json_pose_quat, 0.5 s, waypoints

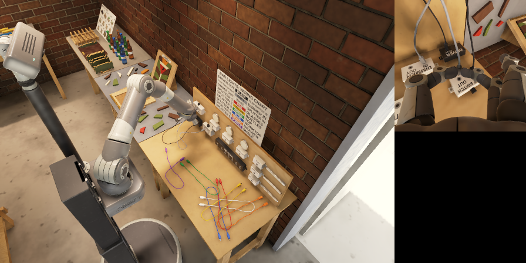R 706 367 1046, 45 47 -76, 0 85 53, 5, tips 0 -17 159, 30 95 176, 0 11 161, -30 96 176. Base. Camera 19 -713 2280, 38 56 -74, 83 -56 0
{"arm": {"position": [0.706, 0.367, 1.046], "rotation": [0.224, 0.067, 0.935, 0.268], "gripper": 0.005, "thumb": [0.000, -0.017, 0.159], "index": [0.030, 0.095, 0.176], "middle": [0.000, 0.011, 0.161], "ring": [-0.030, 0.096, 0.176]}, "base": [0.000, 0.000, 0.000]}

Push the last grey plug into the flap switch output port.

{"arm": {"position": [0.721, 0.366, 1.048], "rotation": [0.214, 0.046, 0.938, 0.269], "gripper": 0.000, "thumb": [0.000, -0.008, 0.154], "middle": [0.000, -0.003, 0.152], "ring": [-0.030, 0.094, 0.176]}}
